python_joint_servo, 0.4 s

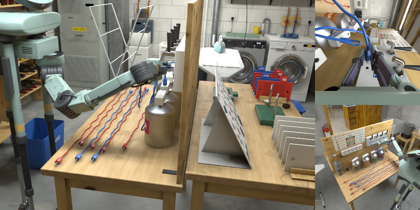R joints 56 80 -48 65 139 -87 30, 813 -95 1135, 20 97 -13, -1 13 99, 15. Torso joints 614. Base. Camera 994 -1383 1458, -15 92 -36, 98 17 3
arm.servo_j([0.974, 1.400, -0.838, 1.128, 2.422, -1.519, 0.525])
arm.gripper.move(0.015)
torso.move(0.614)
base.move(0.000, 0.000, 0.000)

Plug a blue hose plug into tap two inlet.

arm.servo_j([0.953, 1.411, -0.835, 1.090, 2.414, -1.520, 0.514])
arm.gripper.move(0.000)
